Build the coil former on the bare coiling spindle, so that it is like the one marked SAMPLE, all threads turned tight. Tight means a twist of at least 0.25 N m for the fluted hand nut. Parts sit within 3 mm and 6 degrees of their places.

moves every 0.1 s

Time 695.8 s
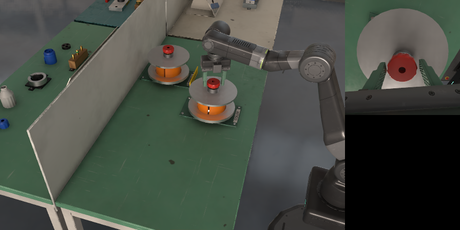C541 R542720552500600500599500510053e617658497

hold
R501499499500500500490
R501499499500500500490
R501499499500500500490
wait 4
R501499499500523500500
R501499499500546500500
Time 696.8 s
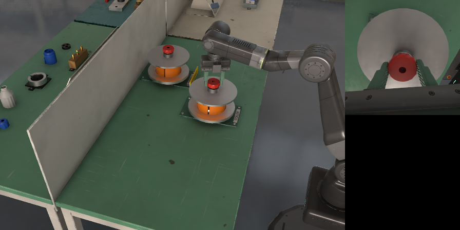C541 R542720552500600500600500498051e617658497

R501499499500555500500
R501499499500556500500
R501499499500556500500
R501499499500556500500
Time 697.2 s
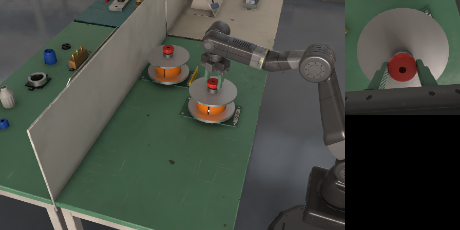C541 R542720552500600500567500426051e617658497

R501499499500556500500
R501499499500556500500
R501499499500556500500
R501499500500556500500
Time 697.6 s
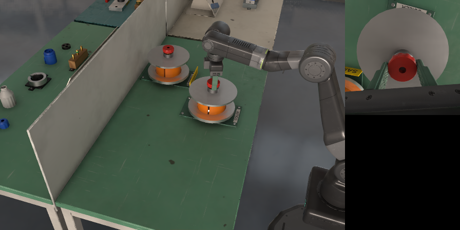C541 R542720552500600500501500400051e617658497

R501499500500556500500
R501499500500556500500
R501499500500556500500
R501499500500556500500
